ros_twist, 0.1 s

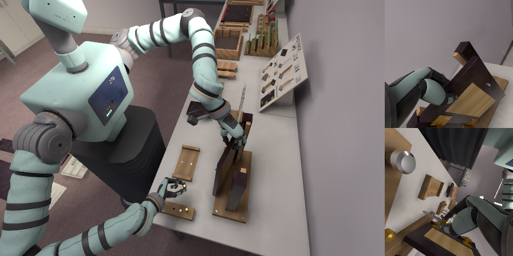R 383 -183 129, 75 42 -50, -48 88 1, 3, tips 14 28 104, 13 49 105, 5 38 53. L 523 -69 295, -1 -1 -100, -95 30 1, 10, tips 13 -32 104, 18 -55 105, 4 -54 105. Base. Camera 516 -396 795, -20 58 -79, 96 26 -6

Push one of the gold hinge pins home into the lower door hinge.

right_twist: {linear: {x: 0.104, y: 0.199, z: 0.054}, angular: {x: 0.02, y: 0.01, z: -0.26}}
right_gripper: {position: 0.000}
right_thumb: {thumb_x: 0.000, thumb_y: 0.000, thumb_z: 0.000}
right_index: {index_x: 0.000, index_y: 0.000, index_z: 0.000}
right_middle: {middle_x: 0.000, middle_y: 0.000, middle_z: 0.000}
left_twist: {linear: {x: 0.047, y: 0.000, z: 0.000}, angular: {x: 0.00, y: 0.02, z: 0.41}}
left_gripper: {position: 0.000}
left_thumb: {thumb_x: 0.000, thumb_y: 0.000, thumb_z: 0.000}
left_index: {index_x: 0.000, index_y: 0.000, index_z: 0.000}
left_middle: {middle_x: 0.000, middle_y: 0.000, middle_z: 0.000}
cmd_vel: {linear: {x: 0.000, y: 0.000}, angular: {z: 0.00}}
